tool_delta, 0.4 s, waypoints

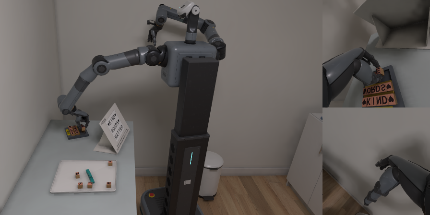R -30 408 1979, 0 100 0, -32 0 95, 96, tips 17 -13 122, 29 106 123, 6 107 125, -18 107 121. L -438 900 1549, 2 100 0, -74 2 -67, 8, tips 16 -30 123, 25 -62 125, 6 -45 64, -13 -42 57. Base. Camera 959, 4 42 91, 100 -8 0

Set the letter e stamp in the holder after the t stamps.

R500500500 L500500522500500500492t502491498i499509497m500500500r500500500 B500500500
